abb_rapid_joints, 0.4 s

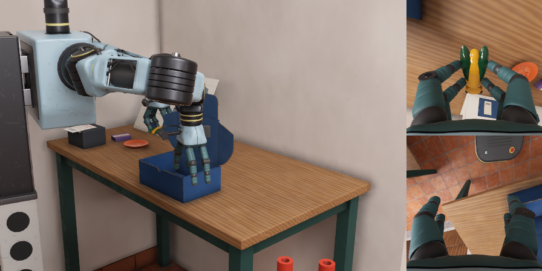R joints 108 76 -123 138 -99 77 156, 324 -250 151, 0 0 -100, 7 100 0, 112, tips 19 -66 131, 19 66 131, -19 66 131, -19 -66 131. L joints 89 64 -105 103 85 -74 -20, 463 304 122, 1 0 -100, -50 87 0, 41, tips 19 28 131, 19 -29 131, -19 -22 131, -19 21 131. Torso joints 747. Base. Camera -226 -1366 611, 45 85 -28, 89 -46 0
T_ROB_R: MoveAbsJ [107.9,76.4,-123.2,138.4,-99.2,76.5,156.0], vmax, fine, tool0;
T_ROB_R: g_MoveTo 111.7;
T_ROB_R: Set_thumb [18.9,-66.1,130.8];
T_ROB_R: Set_index [18.6,66.1,131.4];
T_ROB_R: Set_middle [-18.6,66.4,131.3];
T_ROB_R: Set_ring [-18.6,-66.1,131.1];
T_ROB_L: MoveAbsJ [89.2,63.6,-105.2,103.0,85.4,-74.2,-20.0], vmax, fine, tool0;
T_ROB_L: g_MoveTo 40.8;
T_ROB_L: Set_thumb [18.6,28.3,130.6];
T_ROB_L: Set_index [18.6,-28.7,130.9];
T_ROB_L: Set_middle [-18.6,-21.6,130.8];
T_ROB_L: Set_ring [-18.6,21.1,131.0];
Set_torso [747.5];
Set_base [0.0,0.0,0.0];

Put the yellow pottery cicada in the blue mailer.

T_ROB_R: MoveAbsJ [107.9,76.2,-123.2,138.2,-99.1,76.5,156.0], vmax, fine, tool0;
T_ROB_R: Set_thumb [18.9,-66.3,131.1];
T_ROB_R: Set_index [18.6,66.0,131.5];
T_ROB_R: Set_middle [-18.6,65.8,131.7];
T_ROB_R: Set_ring [-18.6,-66.0,131.2];
T_ROB_L: MoveAbsJ [87.9,69.6,-105.5,126.6,78.9,-76.4,-5.8], vmax, fine, tool0;
T_ROB_L: g_MoveTo 25.9;
T_ROB_L: Set_thumb [18.6,16.5,127.9];
T_ROB_L: Set_index [18.6,-9.5,126.0];
T_ROB_L: Set_middle [-18.6,-2.4,124.2];
T_ROB_L: Set_ring [-18.6,1.2,123.6];
